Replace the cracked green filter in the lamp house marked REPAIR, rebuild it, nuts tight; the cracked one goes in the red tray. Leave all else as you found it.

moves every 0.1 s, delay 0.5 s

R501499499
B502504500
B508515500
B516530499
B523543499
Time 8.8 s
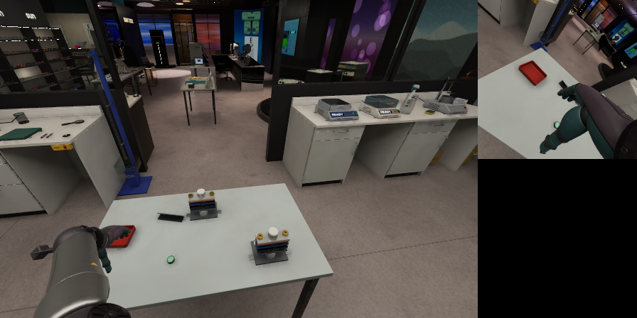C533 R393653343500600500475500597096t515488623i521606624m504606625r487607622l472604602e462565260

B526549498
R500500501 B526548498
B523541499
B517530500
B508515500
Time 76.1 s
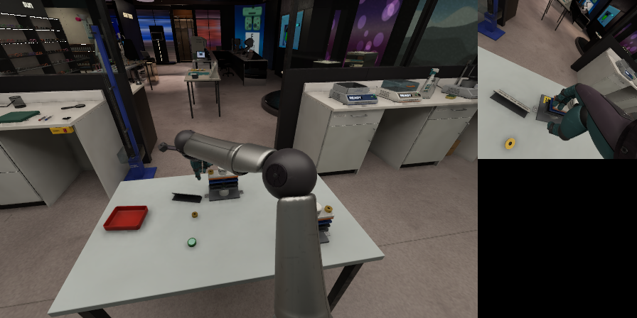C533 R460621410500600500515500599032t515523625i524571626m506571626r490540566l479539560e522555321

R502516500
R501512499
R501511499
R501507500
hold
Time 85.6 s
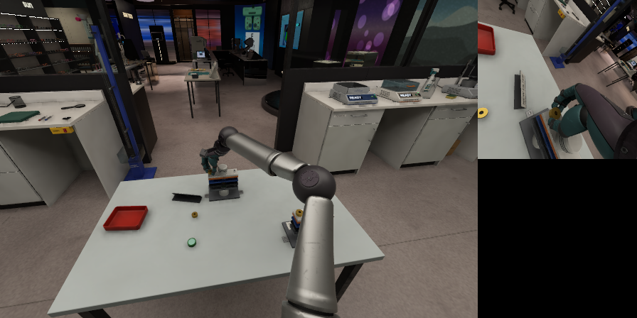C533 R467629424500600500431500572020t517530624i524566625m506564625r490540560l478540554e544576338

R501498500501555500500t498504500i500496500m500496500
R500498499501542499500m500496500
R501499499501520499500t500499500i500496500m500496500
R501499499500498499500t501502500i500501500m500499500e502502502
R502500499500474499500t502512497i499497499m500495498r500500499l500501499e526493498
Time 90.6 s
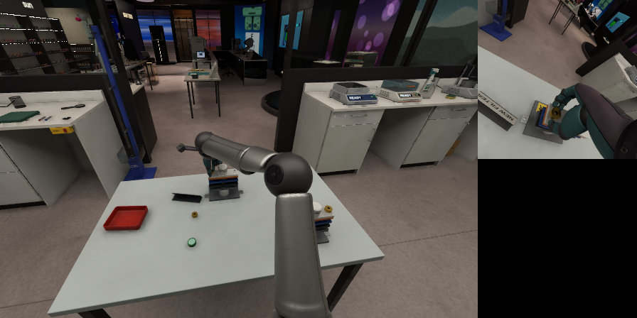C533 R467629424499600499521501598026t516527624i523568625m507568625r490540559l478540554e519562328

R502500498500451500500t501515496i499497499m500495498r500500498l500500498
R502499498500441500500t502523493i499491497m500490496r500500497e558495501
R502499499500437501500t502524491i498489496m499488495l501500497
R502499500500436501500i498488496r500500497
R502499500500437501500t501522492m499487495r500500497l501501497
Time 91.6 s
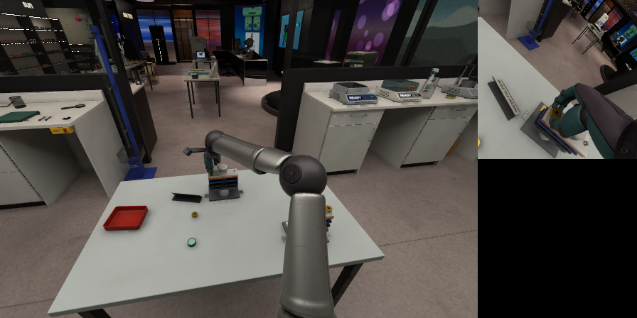C533 R467629424501600499452501588017t516532624i523564625m505564624r490540562l479539556e538568333

R499500498500546500500t499497500i499503500m500504500
R499499498500557500500e452458474
R499498499501562500500i500501500
R500498500501564500500i500501500
R500498500501564499500t499502500i501500500m501499500r500500504l500499503e437501496
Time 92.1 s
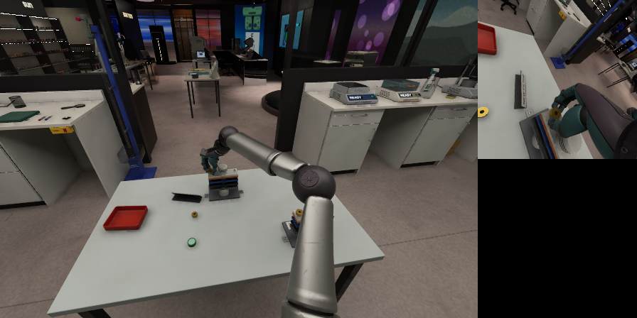C533 R467629424500600500434500575021t516530624i524566625m505565625r490540562l479540556e543574336

R500497500501556499500t499503500i501497500m501496500
R500498499501544499500
R501498499501521499500t500499500m500496500
R501499498501498499500i500497500m500501500
R502500499500473499500t501506499i499499500m500497499
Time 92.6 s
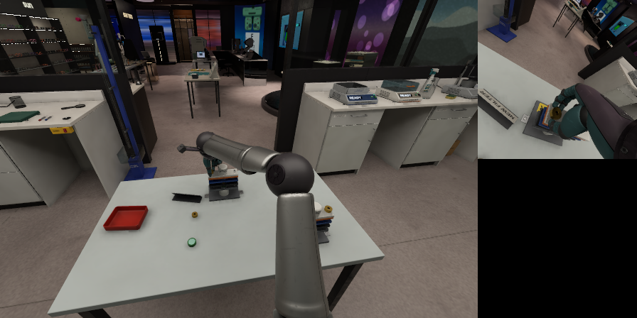C533 R467630424500600499507501600025t516528624i523568625m505568625r490540562l479540557e525562329

R502500498500454500500t502517495i499495498m500493497r500500498l501501498e544487496
R502500499499442500500t502523492i498491497m500489496r500500497
R502499499500437501500t502523492i498489497m499489496l501501497
R502499500500437501500t501522492r500500497e562522518
R502499500500438501500r500500497l500500498
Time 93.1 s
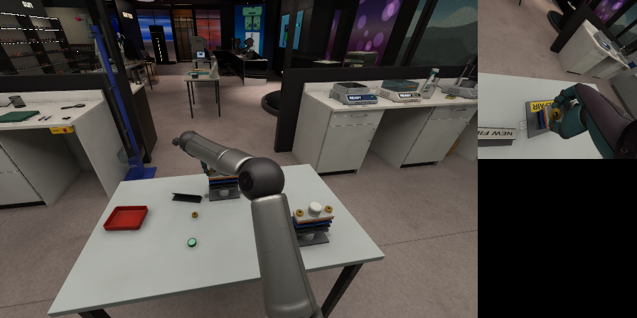C533 R467629424500600500545500589022t515528624i524565625m506566625r490540566l478539559e511565329

R502499500500445501500l500500498
R502499500501456501500t500521493r500500498
R502499500501477501500t500510497i500495498m500495498r500500499
R502499500500499501500t500500499i500501500m500501500r500500501l500500501
R501499499500523501500t500498500i500503500m500503500e490481489
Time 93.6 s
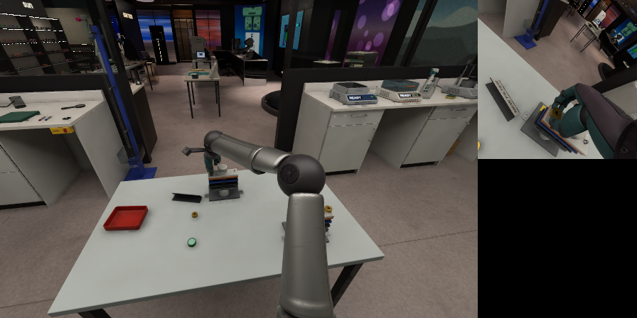C533 R467629424501600499463501593017t516532624i523564625m505564625r490540562l479540556e532564330

R500499498500542500500t499496500i499504500m500504500
R499499498500555500500
R499498499500561500500t500498500m500502500e443467477
R499498500501564500500
R500498500501565500500t500499500r500500501
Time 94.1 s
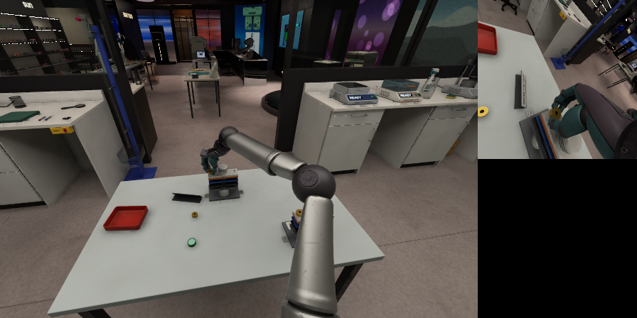C533 R467629424500600500429500570020t517530624i523565625m505564625r490540561l479540555e544575337

R500497500502559500500t499503501i501497501m501496501r500500505l500499504
R500497499501547499500e455517507
R500498499501526499500i501496500m501496500
R501500498500503499500t500502499i500499499m500499499
R501500499500478499500t501510497i500496499m500495498r500501498l501501499
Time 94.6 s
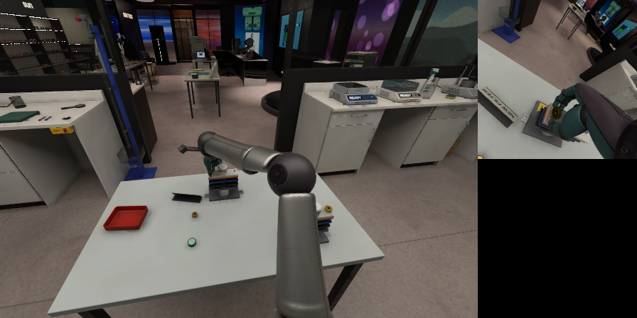C533 R467630424500600499513501599026t516527624i523569625m505568625r490540562l479540556e521561328

R502500499499457500500t502518494i499493498m500492497r500500497l501500497
R502499499499444500500t502522493i499490497m500490496e554491499
R502499499500438500500t501522492i499490497m500489496r500500497l501500497
R502499499500436500500t501523492i498489497r500500497l501500497
R502499499500437501500e560535524
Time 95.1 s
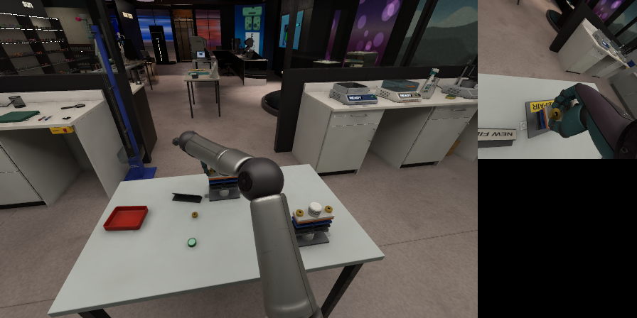C533 R467629424500600500543500590021t515529624i524565625m506565625r490540566l479539560e512564329

R502499500500443502500t500522492m500489495r500500497l500500498
R502499500500454502500l500500498
R502499500500468502500
R501499499500483501500t500521492r499501497l500501498
R501499499
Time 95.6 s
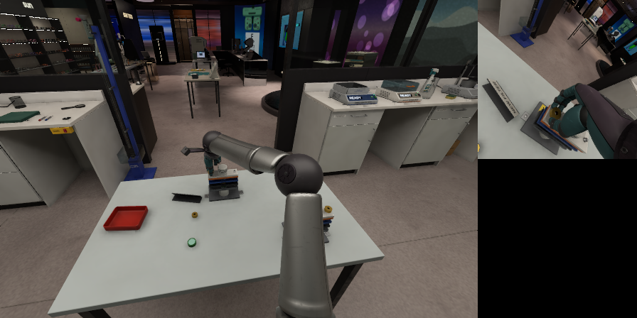C533 R467630424502600499467501594017t516532624i524564625m506564625r491540562l480539555e530563330

R501499499500498500500
hold
Rm499490496r500501499l500501499
hold
R501499499500504500500t499512496i499494498m500494498
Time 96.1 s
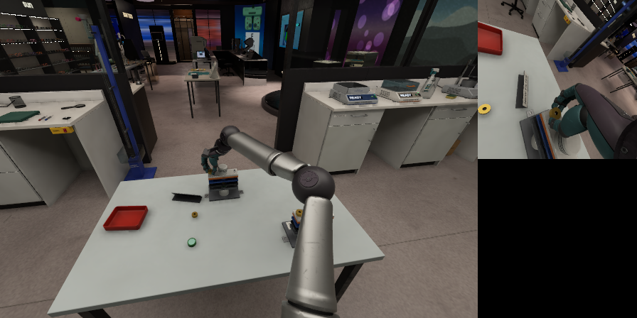C533 R467629424500600500423500563017t516532624i523564625m506564625r490541558l479540552e544577338

R501499499500513500500t500501500i500499500m501499500r500499500l500499501
R500499499500527500500t500498500i500502500m501502500r500499501
R500500499500542499500t500496500i500504500m500504500e474463478
R499500498500554499500i500504500
R499499498501561500500
R499498499501565500500t500498500i500501500r500500501l501500501e437479482
R500498500502566500500t500498500
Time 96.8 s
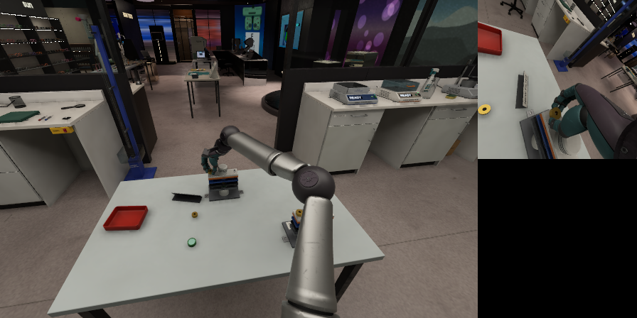C533 R467629424500600500425500567019t516531624i524565625m506564625r490541556l478541551e544576338

R500497501502562500500t499504500i500495500m500495500r500500508l501499507
R500498500501550499500t499504500r500500508
R500498498500531499500m500495500
R500500498500507499500i500500499m500500499
R501500498500483500500t501512497i499496499m500495498r500500498l500500499e517494498
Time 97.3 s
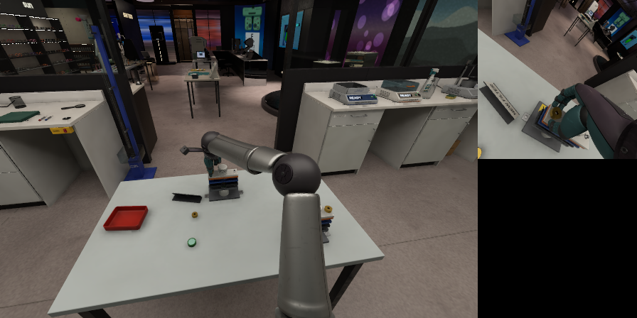C533 R467630424500600499502501600027t516527624i524569625m506568625r490540558l478540553e521561328

R502500498500459500500t502520493i498491497m500491495r500500497l500500497
R502499499499444500500m500490496l501500497
R502500499500437500500t501520493i499489497m499489496r500500497e561498504
R502500499500436500500t501520493m499489496r500500497l501501498
R502499499500437501500t500520493l500500498
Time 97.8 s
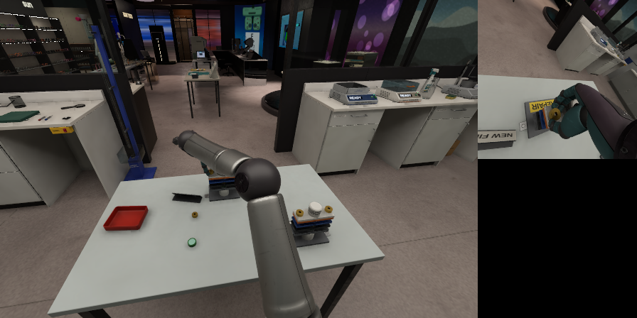C533 R467629424500600500551500586022t515529624i524565625m506565625r490540566l479539559e511564329

R503499500500439501500r500500497l500500498
R503499500500449501500l500500498e538546528
R503499500501463502500t500515495i498493498m500492497
R502499500500486501500t500505498i499498499m500497499r500500501l500500501
R501499500500509501500t500499500i500501500m500501500
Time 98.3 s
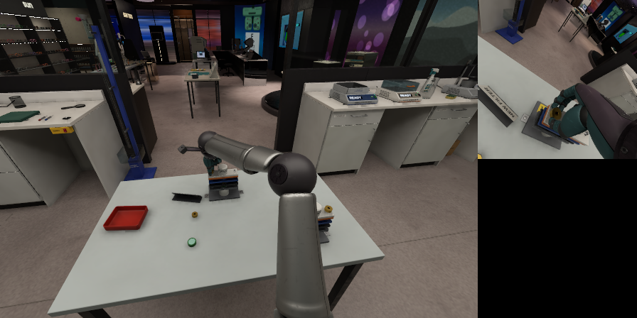C533 R467629424501600499471501596017t517532623i524563625m505564625r490540561l479539555e534565331

R500499499500532500500t500497500i500503500m500504500
R500499499500548500500t500497500i500503500m500504500
R500499498500558500500t500498500e451460474
R500498499501562500500m500501500
R500498500501564500500i500501500r500500501
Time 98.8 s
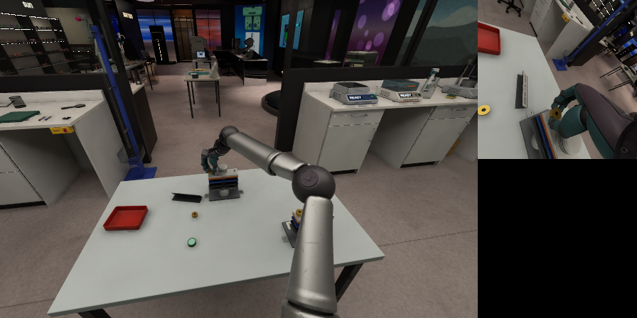C533 R467629424500600500425500566019t517530624i524564625m505564625r490540560l479539554e543575337

R500498500501565500500t498500501i500498501m501499501r500500505l500500504
R499498499501558500500t498503501i500496501m501496501l500500505e444515505
R499498499501546499500i500495500
R500499498501522499500t500502500i499498500
R501499498500498499500t501509497i499494498m500496498l501500500
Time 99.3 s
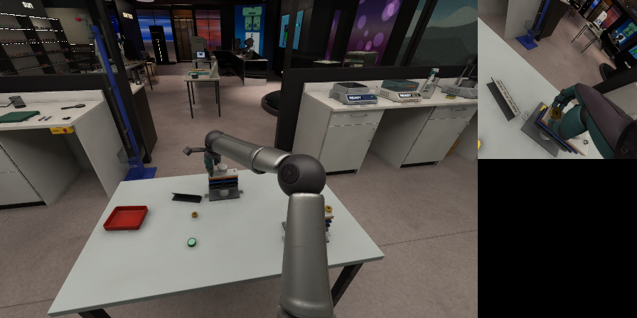C533 R467629424500600499480501598026t517527624i524568625m505568625r490540561l479539555e530562329

R502500498500472499500t502518494i498490497m500492496r500500497l501500497
R502500499499452500500t502524492i498487496m499489495
R502499499500440500500t502523492i498486496e557491500
R502499499500436500500t502523492m499489496r500500497l500500498
R502500499500436500500i498486495l500500498
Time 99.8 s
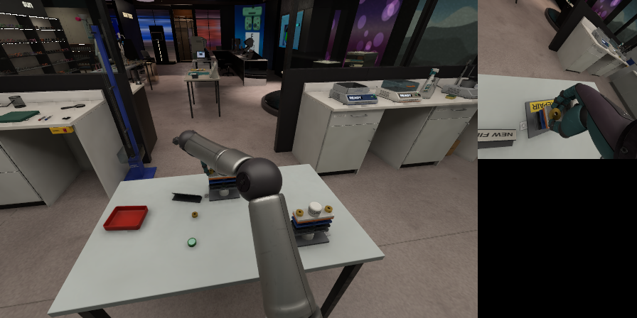C533 R467629424500600500553500585021t515529625i524564626m506565626r490540565l478539560e510565329

R502499499500437501500t501522492m500490496r500500497l501500498e559536527
R502499500500443501500t501519494i498488496m501492497r500500497l501501498
R503499500500453502500t501517494i498489496l500501498
R502499500500472502500t500510497i499494498m500496498r500500499l500500499
R502499499500495501500t500501500i500499500m499499500r500500501l500499501
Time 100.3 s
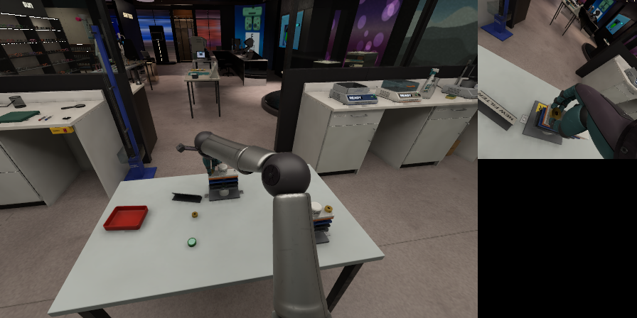C533 R467629424501600499482501598017t516531624i524563626m505563625r491540562l479539556e531563329

R501499499500519500500t500498500i500502500m499502500
R500499498500540500500t500497500i500504500m499504500e477465479
R500500498500553500500t500496500i499504500m500505500r500500501
R499499498501560500500
R499498500501563500500m500501500
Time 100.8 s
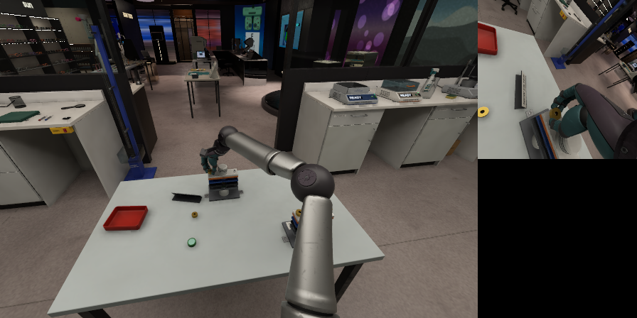C533 R467629424500600500425500566018t515531624i524563625m506564625r491540559l479540553e543576338

R500498500501565500500i500501500m500499500e436493491
R500497501502563500500t500505500i500495500m501496500r499501506l500500505
R500497500502553499500m501496500
R499498499501537499500i500495500m501496500
R500499498500512499500t500501499m501500500
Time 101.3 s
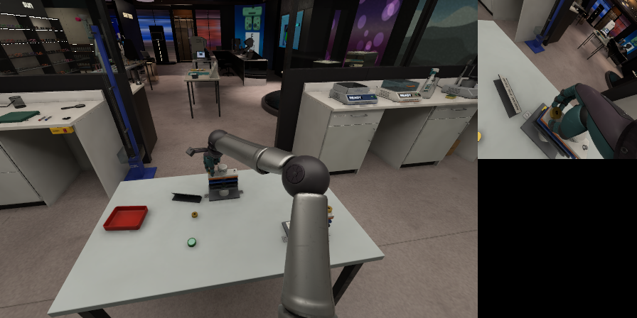C533 R467629424500600499478501598027t515526624i524568626m505569625r491540560l479539555e527561328

R501500498500488500500t502511497i499494498m500497499r500500499l500500499
R502500498499463500500t503520493i498489496m500492496r500500497l501500497e535487495
R502499499499447500500t502517495i498491497m499492497
R503500499500438500500t501518494i498490496m499492496r500500497
R502499499500436500500t500521493i498488496m500491497r500500497l501500497e564509512
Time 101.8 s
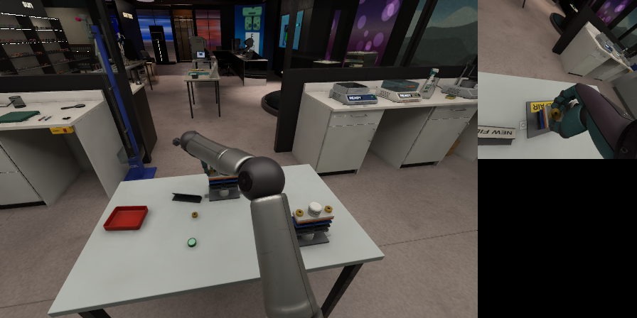C533 R467629424500600500550500587022t514528625i524564626m506565625r490540566l479539559e510564329

R502499499500436500500t500523492i498487496
R502499500500438501500t500522492m500491497r500500497
R502499500501446502500m500490496r500500497l500500498
R502499500501458502500
R502499500501474501500
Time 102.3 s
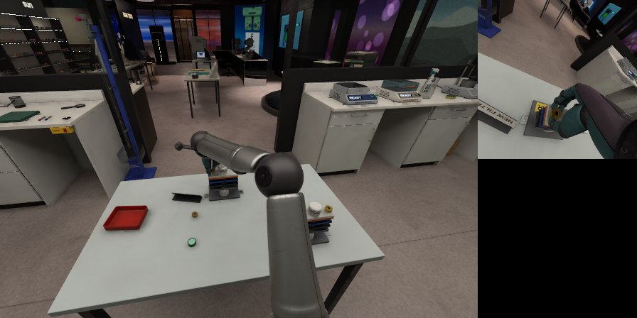C533 R467629424501600499494501600018t517531624i524564625m505564624r490540563l479539557e527561328

R502499500500487501500t500522492r500501498l500501498
hold
hold
hold
R501499499500509500500t500518494i498489497m500492497r500501499l500501500
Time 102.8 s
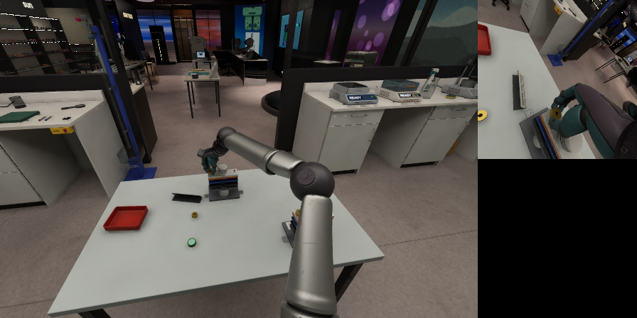C533 R467629424501600500428501569017t516531624i524563625m506564624r490540559l479539553e542574337

R501499499500520500500t500508498i499495499m500497499e494483490
R500499499500536500500t500499500i500501500m500501500r500500501l500499500
R500500499500549500500t500497500i500503500m500502500r500499501l500499500
R500500499500558500500t500496500i500505500m500504500e449460473
R500499499501562500500
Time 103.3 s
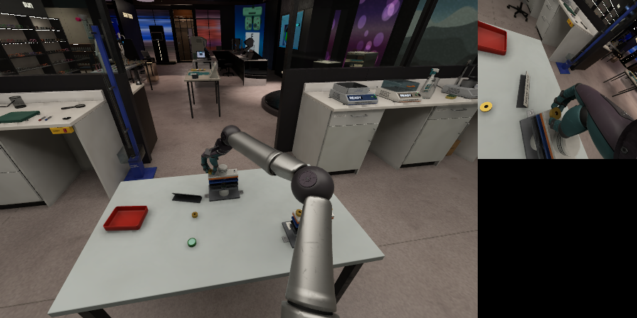C533 R467629424500600500421500561017t516532624i524564626m506564624r490541557l479540552e544577339

R500498499501564500500e437487486
R499497500501566499500t500502501i500497500m500499501r500500504l501499504
R499497499501558499500t500504501i500494500m500496501r499500509l501499508
R498498498501545499500t500504500
R500499498501522499500t500502500i500498500
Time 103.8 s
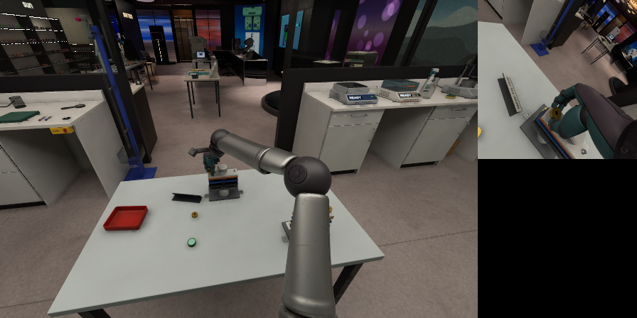C533 R467629424500600499471501596025t515528624i524567626m507568625r491541558l478540552e529562329

R501500498500498500500t501509497i499496498m500497498r500500501l500500501
R502500499500472500500t501516495i498492497m499494497r500500497l500500498e527489497
R502500498499452500500t502520493i498490496m499492496l501500497
R502499499500440500500t501522492i498489496m499491496r500500497
R502499499500436500500t501523491i498488496m500490496r500500497l501501497e563503508
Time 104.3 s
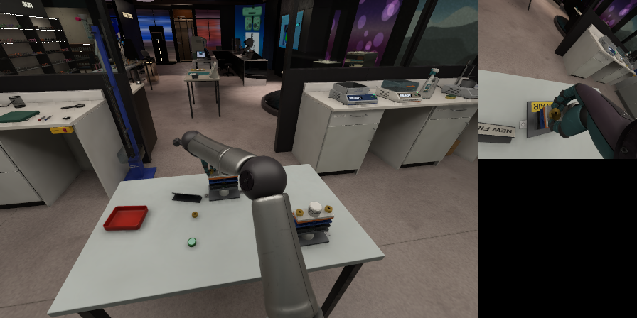C533 R467629424500600500551500586022t515528625i524564626m506566626r490540566l479539559e508565328

R502499499500436500500i498487496
R502499500500437501500r500500497l500500498
R502498500500443501500t500522492r500500497l500500498
R502498500501453502500
R502498500501471502500t500513496i499493498m500495498r500500499
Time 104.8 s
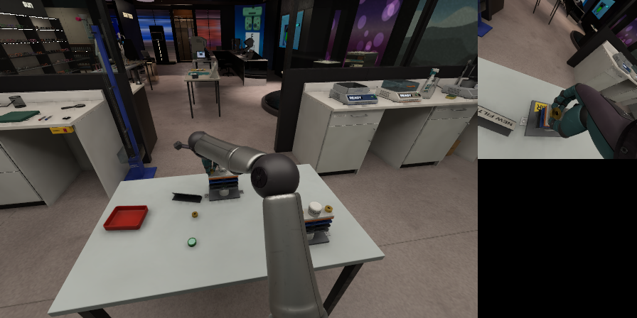C533 R467629424500600499501501600017t516532624i524564625m505564624r490540563l479539557e525561328

R502498500501495501500t500501500i500499500m500499500r500500501l500500501e506508505
R501499499500519500500t500498500i500502500m500502500
R500499499500539500500t500496500i500504500m500504500
R499500498500552500500r500500501
R499499499500559500500e445464474
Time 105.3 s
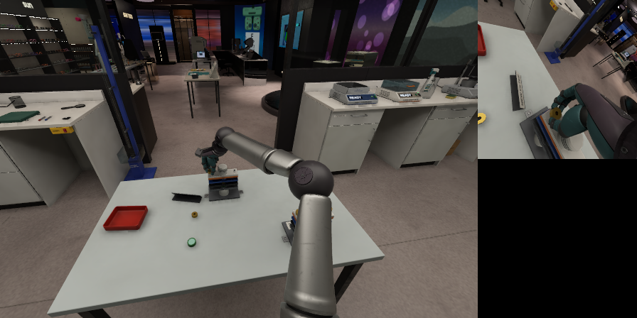C533 R467629424501600500431501573017t516532624i524564625m506564624r490540559l479540554e541572336

R499497499501563500500t499498500r500500502l501500502
R500497500501565500500t499498500i500501500l501500503
R499497500502564500500t498504500i500495500m501497501r500500505l500500505e439510500
R499498499502553500500t499504500
R499499498501537499500m501496501
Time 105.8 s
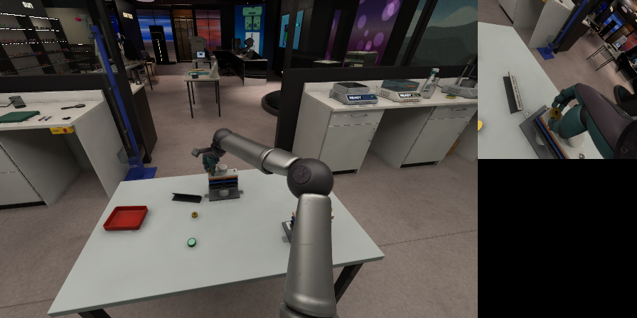C533 R467629424501600499460501592025t517528624i524568625m506568624r490540561l478540554e531563329

R501499498500512499500t501500500i499500500m500500499
R501500499499488499500t501510498i499496499m500496498r500500499l501500499
R502500499499463500500t502519494i498491497m499491496r500500497l501500497
R502500499500447500500t502524491i498488496m499489496
R502500498500438500500i498488496r500500497e560494502
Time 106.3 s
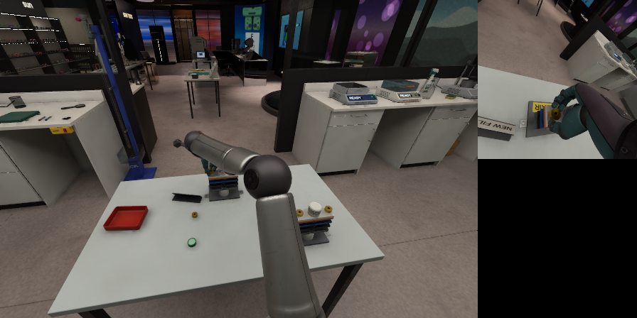C533 R467629424499600500546500589022t515528624i524565625m506566625r490540566l478539559e509564328

R502500499500436500500t501523492i498487496m500489496r500500497l500500498
R502499499500437501500l500500498
R503499500500438501500t500522492r500500497l501500498
R503499500500447502500r500500497l501501498e544545529
R503499500500458502500t500519494i499489497m500491497l500500498
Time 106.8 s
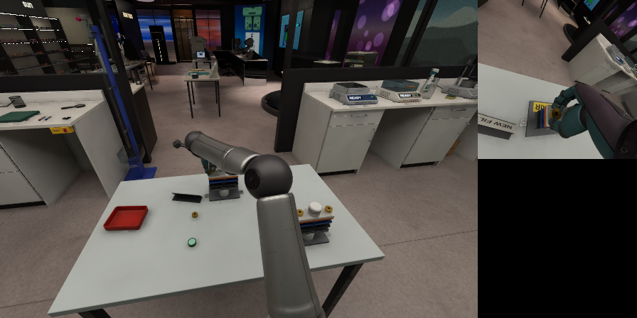C533 R467629424501600499513501599018t516531624i523564625m506564624r490540563l479540557e521560327

R502499500500481501500t500508498i500495499m500496499r500501500l499500500
R502499500500504501500t500499500i500501500m500501500r500500502l500499502
R500499499500528500500t500497500i499503500m500503500l500500502
R500500498500546500500t500496500i499505500m500505500
R499500498500556500500e452460473
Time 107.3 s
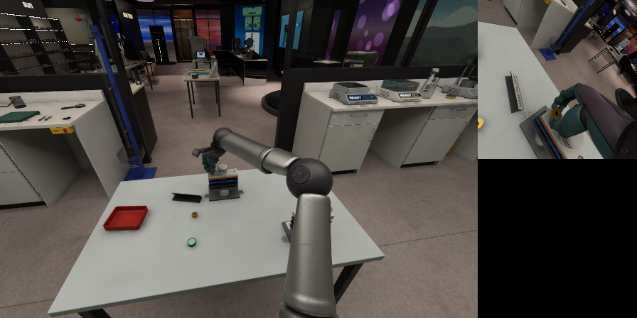C533 R467629424501600500432501573018t515531624i523564625m506564625r490540559l479540554e542574337

R500498499501561500500m500501500
R500498500501564500500t500498500r500500501l501500501
R500497500501566500500t500498500r500500502l500500502e435501494
R499497500501560499500t500504500i500495500m500496500r500500505l500499504
R499498499501548499500
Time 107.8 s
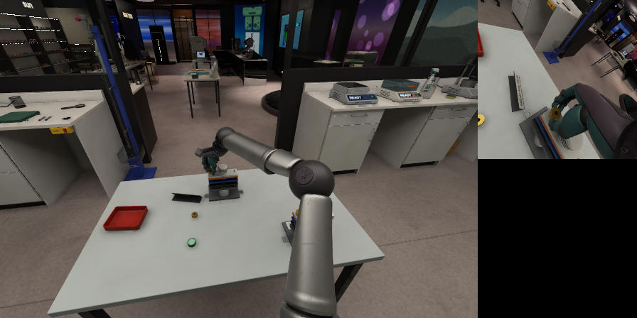C533 R467629424501600499451501587025t515528624i523568625m506568625r490540561l478540555e534564330

Ri500495500m500496501
R500499498500503499500t500501500i500499500m500501500
R502500498500478499500t501510497i499495498m500496498r500500499l501501499
R502500499500456500500t502519494i499490497m500492496r500500497l501500497e542484495
R503500499500442500500t502520493m500490496
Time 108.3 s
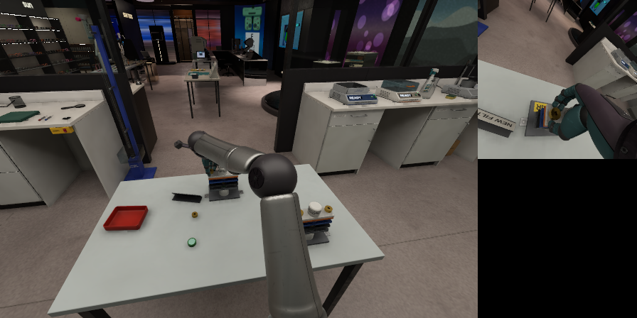C533 R467629424499600499532501595027t515526624i523568626m506568625r490540563l478539557e514562327

R502499499499436500500t501520493i499489497r500500497l501500497
R502499499500436500500t501521492i498489496m499491496r500500497l501501497e564515516
R502499499500437501500
R502499500500441502500t500520493r500500497l500500498
R502498500500451502500r500500497l500500498
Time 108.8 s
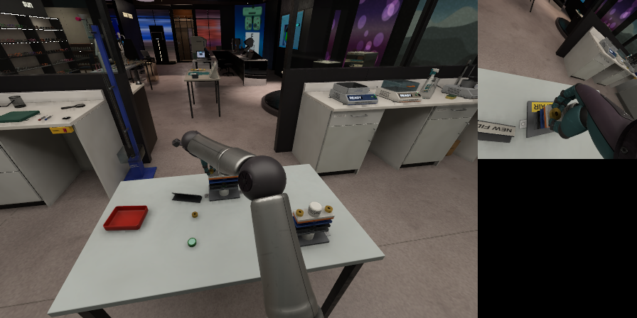C533 R467629424501600500532500595019t516531624i523564625m506564624r490540565l479539558e513562327

R502498500501464502500
R502499500501479501500
Rr499501498l500501498
hold
hold
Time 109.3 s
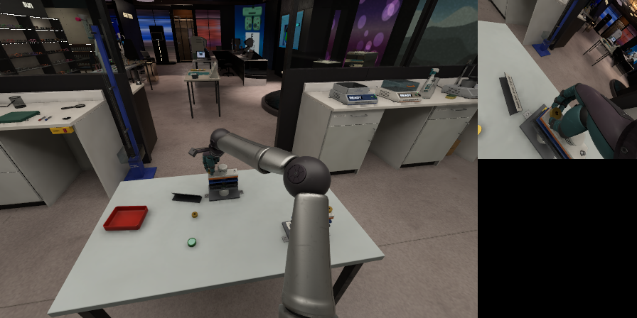C533 R467629424501600499438501578017t516532623i523564625m505564624r491540560l479540554e541571335

R501499500499509500500t499518494i499490497m500492497r500501499
R501499499500521500500t499508498i499495499m500496499
R500499499500537500500t500499500i500501500m500501500r500500501e481467480
R500499499500549500500t501498500i500503500m500502500r500499501
R500500499500558500500t501497500i500504500m500503500
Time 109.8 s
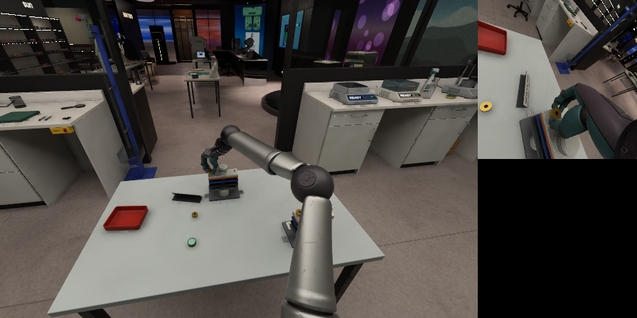C533 R467629424500600501420500560017t516532623i523564625m505564624r490541557l479541551e543576338

R500499499501562500500e440472477
R500497499501564500500i500501500m500501500
R500496500502565500500t499501501i500498500m501500501r500500506l500498507
R499497499501558500500t499503501i500496500m501497501r500500509l500498508
R498498499501546499500t499501500i500496500
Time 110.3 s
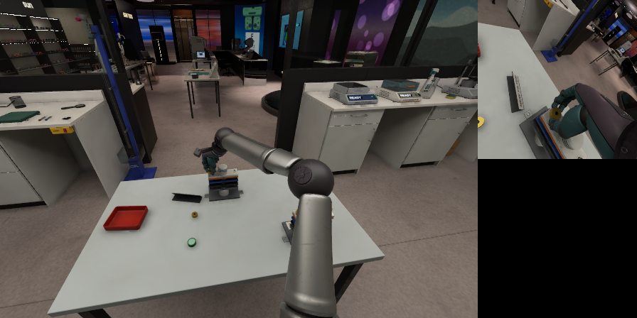C533 R467629424501600499447501585021t516529624i524566625m505565624r490541557l479541551e538567333

R499499498500522499500t499499500i500496500m500496500
R500500498500498499500t501508498i499498499m500498499r500501500
R502500498500472500500t502518495i499494498m500494497r500500497l501501498e527488496
R502500498500452500500t503527491i498490496m500490495
R503500499500440500500t502524491r500500497l501501497
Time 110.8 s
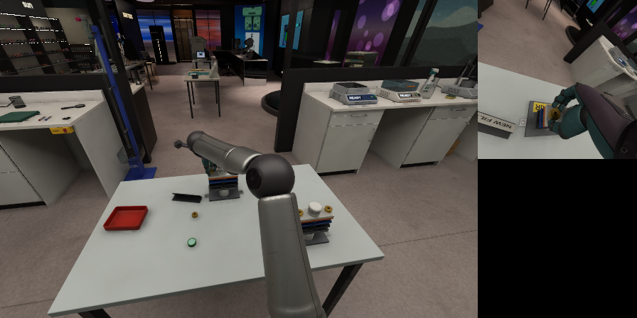C533 R467629424499600500542500591023t515528625i524565625m506566625r490540564l479539558e509563327

R502500499500436500500i498488497m499489496r500500497l500500498e563503509
R502500499500436500500t500523492r500500497l500500498
R502499500500437501500t499522492i498488496r500500497l500500498
R502499500500443501500i498487496r500500497l500501498
R502499500500454502500
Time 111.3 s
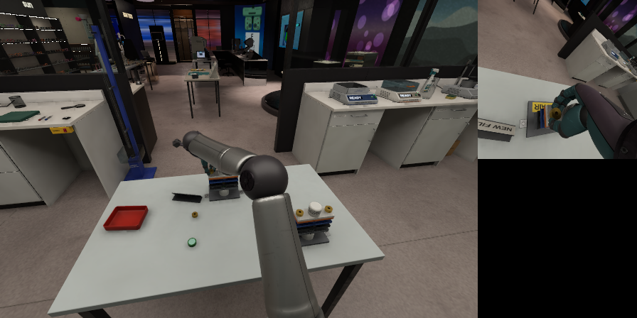C533 R467629424500600500529500596018t517531624i524564625m506564624r490540564l479539558e514561327

R502499500500472501500t499513496i499493498m501494498r500500499l500500499
R502499500500495501500t500501500i500499500m500499500r500500501l500499501
R501499500500518500500t500498500i500502500m500502500e493486492
R500500499500539500500t500497500i500504500m499504500
R500500498500552500500t500497500i500504500m500504500
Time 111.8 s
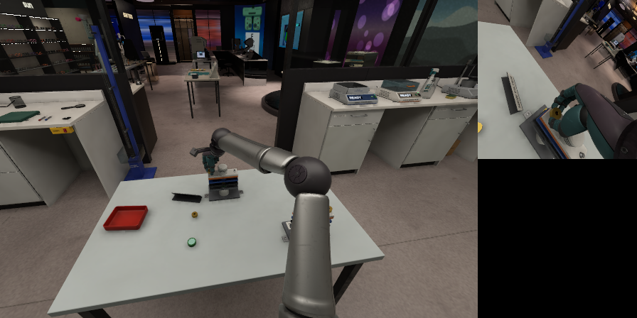C533 R467629424501600500441501581017t517532624i523564625m505564624r490540560l479540554e538568333

R499499498501560500500m500503500
R499497499501563501500t499497500i500501500m500501500r500500502l500500501e438478480
R499497500501565500500m501500500r500500503l500500502
R500497500501564500500t498504500i500495500m501496500r500500506l501500505
R499498499501553499500
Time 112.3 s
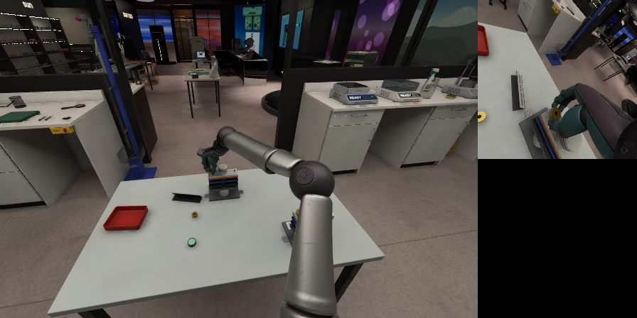C533 R467629424501600500439501579022t517529624i524567625m505566625r491540560l478539555e540569334

R499498498501537499500i500495500m501496500
R500499499501512499500t500501500i500499500m500501500l500500501
R501499499500488499500t502511497i499495498m500496498r499500498l500500499e511496500
R502499499500463500500t502520493i499491497m499491496r500500497l500500497
R502499498499447500500t503525491i498489496m500488495
